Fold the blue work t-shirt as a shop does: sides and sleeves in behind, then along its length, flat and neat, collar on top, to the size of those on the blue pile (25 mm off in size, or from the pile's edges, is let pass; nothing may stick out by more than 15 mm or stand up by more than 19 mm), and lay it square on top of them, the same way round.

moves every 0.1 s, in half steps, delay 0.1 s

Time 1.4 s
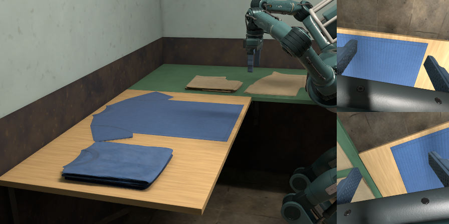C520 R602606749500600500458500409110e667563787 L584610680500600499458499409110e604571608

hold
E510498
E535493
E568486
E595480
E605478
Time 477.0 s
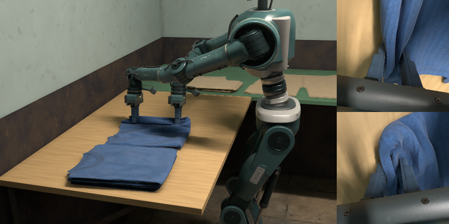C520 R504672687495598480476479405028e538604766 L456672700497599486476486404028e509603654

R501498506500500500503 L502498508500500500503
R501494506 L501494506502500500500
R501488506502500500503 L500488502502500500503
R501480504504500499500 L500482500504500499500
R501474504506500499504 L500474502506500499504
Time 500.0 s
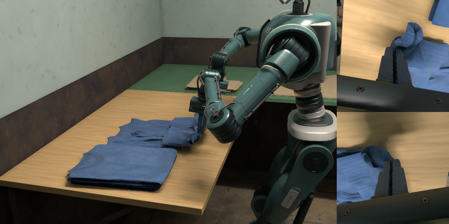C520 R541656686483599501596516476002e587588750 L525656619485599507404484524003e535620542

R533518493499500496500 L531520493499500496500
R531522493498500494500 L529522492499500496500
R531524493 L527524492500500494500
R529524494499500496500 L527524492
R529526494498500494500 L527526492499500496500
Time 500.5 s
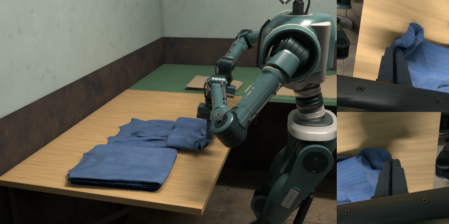C520 R549662684487599500596513476002e590591751 L533662617489599507404488524003e539623540

R528530494498500494500 L523526494498500494500
R526532495498500494500e501508498 L521528494498500492500
R520530497498500494500 L519530495498500494500
R518530497498500492500 L517530495498500494500
R516528498 L513524496498500494500
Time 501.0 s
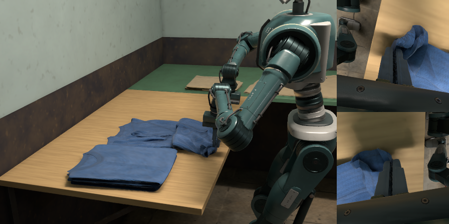C520 R555669683492600498597507475002e591594750 L539669616494600505403493524003e542624539

R512522497499500496500 L512520497498500494500
R508516498499500496500 L510516497
R506512498 L506512498499500498500
hold
R500502500
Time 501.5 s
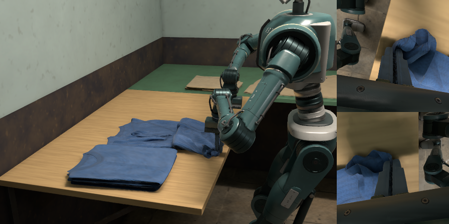C520 R558674682495600497597504475002e591596750 L541674615497600504403496524003e543626538

hold
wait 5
R502500499498498494510 L502502501499502496510
R504500499498498492514 L504502501498502492513
R506500498498500494500 L506502498
R510500497499500498504 L510500497499500498505
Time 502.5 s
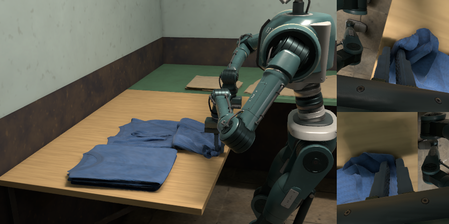C520 R558674682499600496597500476016e591596750 L541674616501600503403500525016e543626538

R513500496 L513500496
R515500496 L515500496
R516500498 L517500495
R518498497 L517500495
R519498495 L517498495
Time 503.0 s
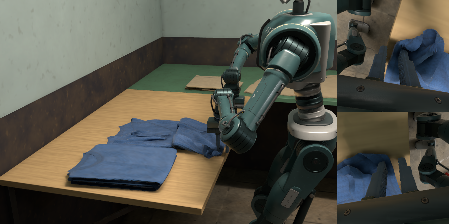C520 R562674682499600496597500476020e592597750 L545674614501600503403500525020e545626537

R517496495502500499503 L517496495500500500503
R513494496 L513492496
R510490497500500500505 L508490498500500500505
R508484498 L506484498
R508476498500500500506 L508476500500500500506
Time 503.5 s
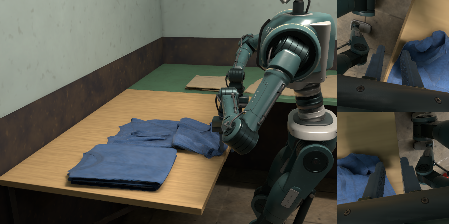C520 R566672681499600497597500476027e593596750 L549672614501600503403500525026e545627537

R506470498 L508470500
R502466499500500500507 L504466501500500500507
R498464499 L499464502
R495464497500500500507 L495462505500500500507e474486511
R489464499 L491464507e464474512
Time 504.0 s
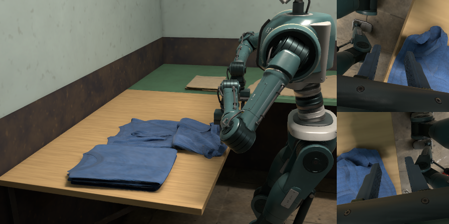C520 R566665680499600497597500476040e593594751 L550664614501600503403500525039e543626538

R487464499500500500507 L488464508500500500507e460468511
R485466500 L486466510e460466511
R483468499499500498509 L484466511500500500509e462466513
R479470498 L482468511e464464512
R475472499500500500511 L480470512502500499511e468462511
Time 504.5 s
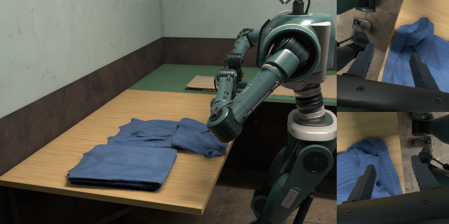C520 R563655680500600497597500476062e591589752 L547655616500600503403500525062e533618542

R473474499 L477474515e468460511
R471476500500500500510 L473476516499500498510e470460512
R469480500 L471480516e477468513
R467484501500500500506 L471482514500500500506e480472512
R471488500 L475486513e486480508
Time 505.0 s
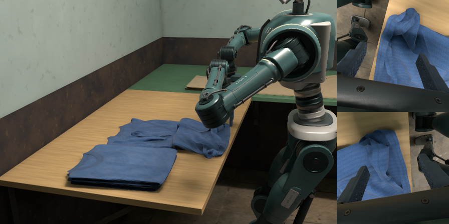C520 R555648680500600497597499476081e587586750 L540648619501600503403500525081e525608545

R475490499500500500503 L477490513500500500503
R479492500 L482494511
R485496500 L488496508
hold
R498500501
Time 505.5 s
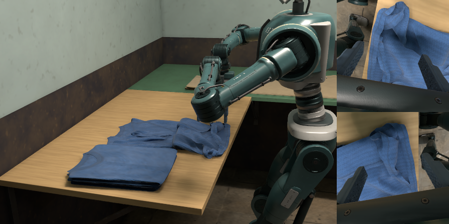C520 R549646679500600497597499476090e583585749 L535645622501600503403500525090e523605547

hold
hold
B504500500
B514501500
B522502499
R496502501500500500500 B522502499
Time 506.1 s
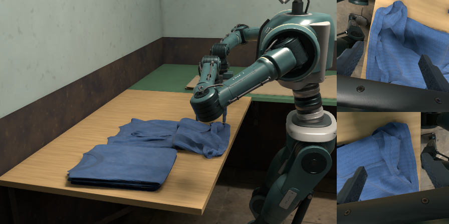C520 R546646680500600497597500476090e579585750 L532645623501600503403500525090e518605548

hold
B503500500
hold
B501500500
B503500500
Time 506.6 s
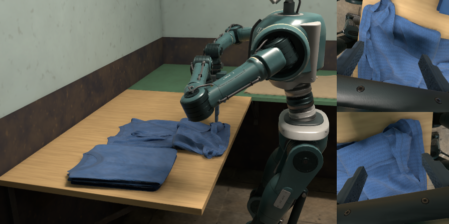C520 R541646681499600497597500476090e576585751 L527645624501600503403500525090e514605549

B505500500
B505500500
B506500500
B507501500
B508501500
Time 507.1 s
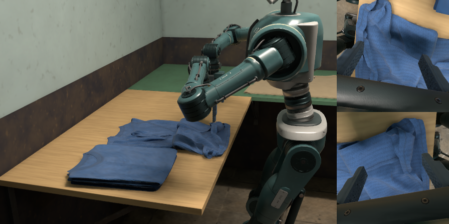C520 R539646682499600497597500476090e573585752 L524645625501600503403500525090e511605550

B508501500
B508500500
B509500500
B510500500
B510501500
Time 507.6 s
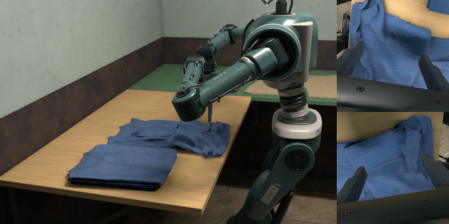C520 R535646683499600497597500476090e569585752 L520645626501600503403500525090e508605551

B510501500
B511501499
B511501499
L498500501 B511501500
B511501500
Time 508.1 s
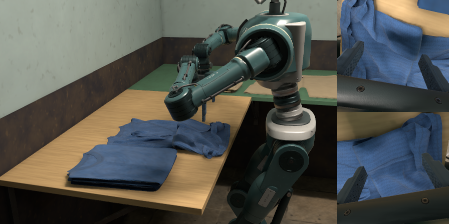C520 R528646684500600497597500476090e563585754 L514645627501600503403500525090e501605552

B511500500
B510500500
B510501500
B510501500
B510501500
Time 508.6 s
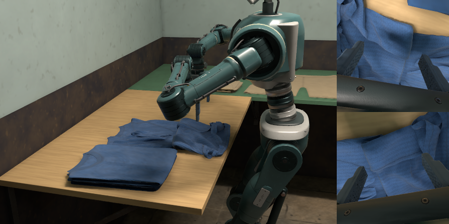C520 R523646685499600497597500476090e557585755 L508645628501600503403500525090e495604553

B509500500
B508500499
B508501499
B507501500
B506500500
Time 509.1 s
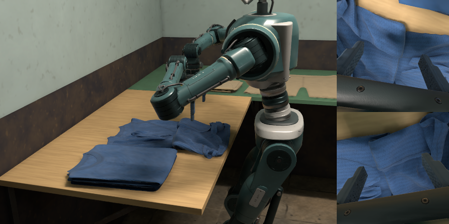C520 R518646686499600497597500475090e553585756 L504645629501600503403500526090e491604554

B505500500
B505500500
B504501500
B503500500
B502500500
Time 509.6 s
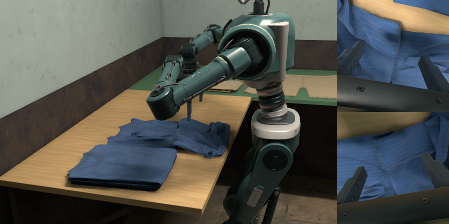C520 R516646687500600497597500475090e551585756 L501645630501600503403500526090e489604555

R500500500
hold
hold
hold
hold
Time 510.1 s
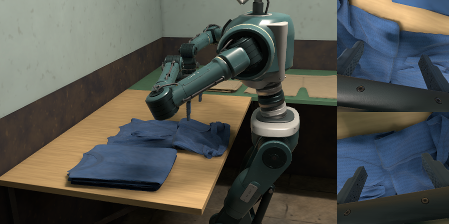C520 R515646687499600497597500475090e550585756 L501645630501600503403500526090e488604555

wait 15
R492500500 L492500502
R484498501 L485498506
R471496502 L474496512
R462496505502500499503 L466496514498500501503
R455494504 L459496516
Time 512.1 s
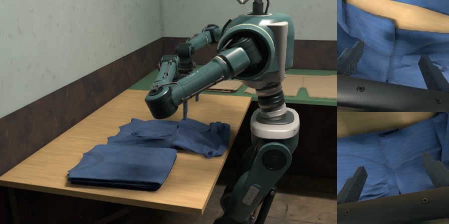C520 R510645688500600497597500475093e548584755 L496645632501600502403500525091e487604557

R451494504 L455494519500500500503
R449494504 L454494519
R449494504 L454494519
R449494504502500501500 L455494517499498502500
R449494504502500501504 L455494517
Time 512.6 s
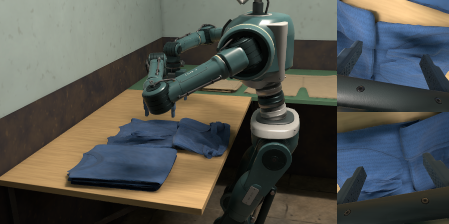C520 R498644688500600498597499475093e543584752 L485643637501600502403501525094e485602560

R449494504 L454494519498500501500
R449494504502500499500 L454494519498500501504
R451494504 L455496517
R451494504 L455496517500500500503
R454494505e478490481 L457496518500500500500
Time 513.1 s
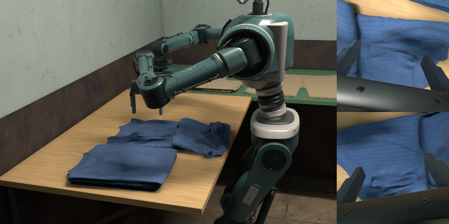C520 R484642689500600499597499476097e536583747 L472642642501600500403500525099e483599567

R459494503502500501503 L463494515
R470496502 L472496510
R478498502 L481498507
R488498501 L489500505
hold
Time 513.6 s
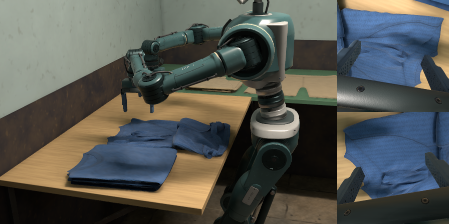C520 R476641690500600500597500476100e531582742 L464641645501600500403501525099e482597572

hold
hold
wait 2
L499502504500498500497
L496504509500498500493
L492508517502500499500
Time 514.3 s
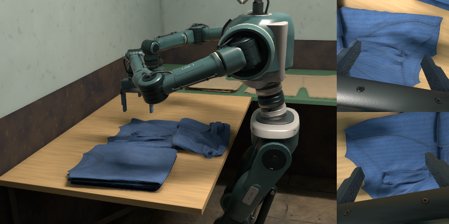C520 R475641690500600500597500476100e531582742 L464642646500600500403500524092e482597573

L490510524504500499493
L489516528506500498500
L488518532506500500493
L487522533506500500500
L487524535506500498492
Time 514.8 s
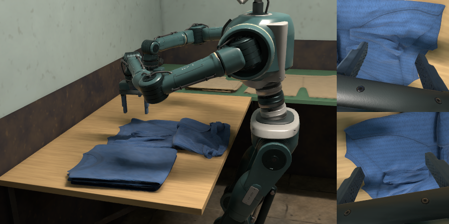C520 R475641690500600500597500476100e531582742 L461645653501600504403500524078e482598577

L487526533506500498500
L488528532506500500491
L490530530506500500500
L489532528506500498494
L491532527
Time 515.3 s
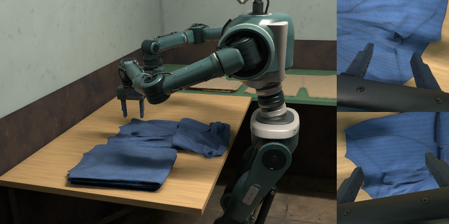C520 R475641690500600500597500476100e531582742 L458653661503600510403500524057e483601585

L493534525504500499496
L494534523501500498500
L495536520499500498495
L495538518499500498500
L498540513499500498500
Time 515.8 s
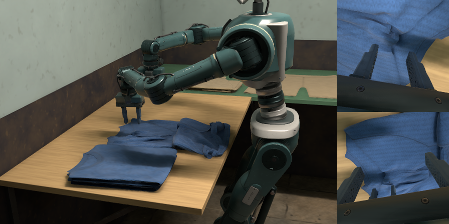C520 R475641690500600500597500476100e531582742 L456662668505599511403502524047e485604593

L498540507499500498500
L499540502
L500536500
L500530500
L500520500
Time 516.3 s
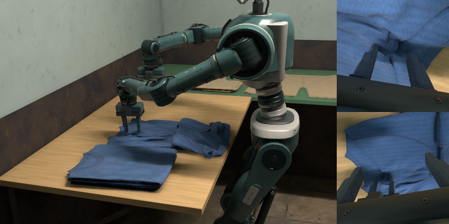C520 R475641690500600500597500476100e531582742 L456672669506599510403503524047e488607598

L500514500
L500508500
L500504500500500500497
hold
L500500500500500500490
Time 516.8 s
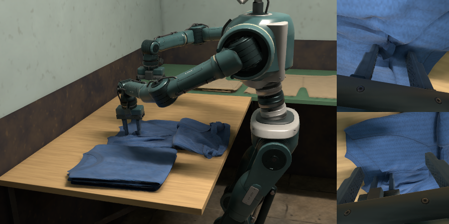C520 R475641690500600500597500476100e531582742 L456675669506599510403503524044e489608598

hold
L500500500500500500503
hold
L500500500500500500493
hold
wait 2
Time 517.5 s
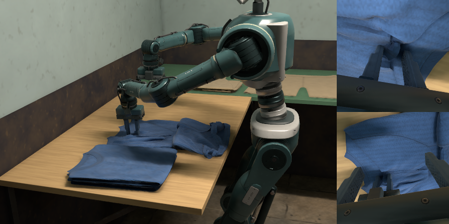C520 R475641690500600500597500476100e531582742 L456675669506599510403503524028e489608598

L500500500500500500490
L499500498500500500490
L499500498500500500503
hold
hold
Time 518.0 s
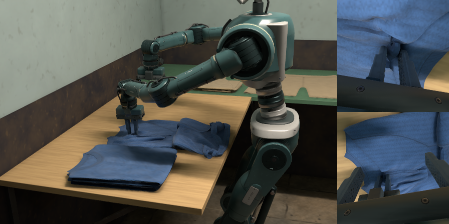C520 R475641690500600500597500476100e531582742 L456675669506599510403503524022e489608598

hold
L501500502500500500490
L500500500500500500490
L500500500500500500490
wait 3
L500500500500500500495
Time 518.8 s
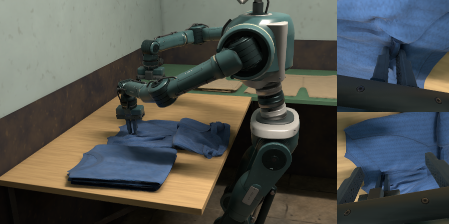C520 R475641690500600500597500476100e531582742 L456675669506599510403503524012e489608598

hold
L500500500500500500503
hold
L500500500500500500495
hold
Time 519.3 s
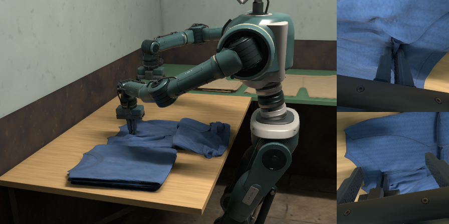C520 R475641690500600500597500476100e531582742 L456675669506599510403503524007e489608598

hold
hold
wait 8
L502494499502500499500
R499502498 L503488497504500501500
R497502497498498501500 L507480496506500500500
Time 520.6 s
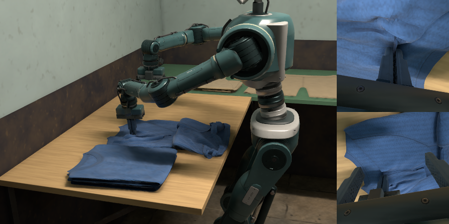C520 R475641690500600500597500476100e531582742 L456674669506599512403503524002e489609596

R496504495 L511474495506500500500e490496465
R498504494498500501500 L514468490509500502500e487494456
R498504492496500501500 L516464485511500501500
R497504490 L518462484514500498500
R498506492498500501500 L518466482514500498500
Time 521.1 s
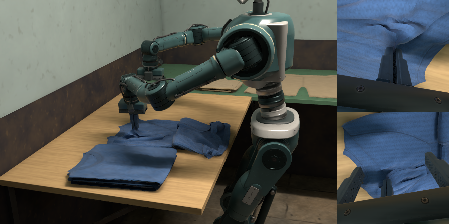C520 R475642688499600498597500476100e531583742 L460666666505598520403500524002e487608587

R496506493498500501500 L515470481516500498500
R496504493496500501500 L515472479517500495500
R498504492 L514474477517500495500
R498504492498500501500 L512478476515500496500
R495504491496500501500 L511480474515500496500
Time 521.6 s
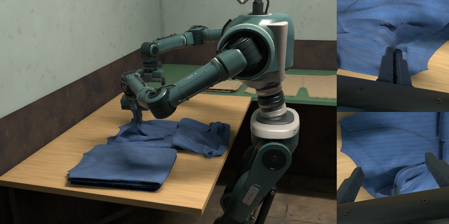C520 R474643686499600496597500476100e530584741 L464658661508594534403499524002e487610573

R495504491 L511484474517500495500
R496504493498500501500 L511488474517500495500
R496504493498500501500 L509492474517500495500
R498504492496500501500 L509494474515500496500
R498506492 L509494473515500496500
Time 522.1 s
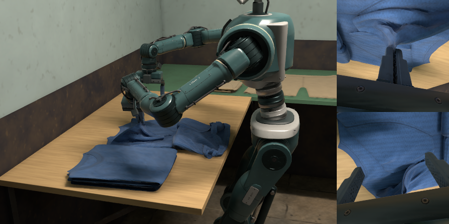C520 R473645684498600493597500476100e529585740 L467654653512587548403500524002e491612559

R498506492498500501500 L507494473516500498500
R496504493496500501500 L507494473515500496500
R496502495 L506496476513500496500
R499502496 L503498480512500497500
R499502496 L502498485510502497500
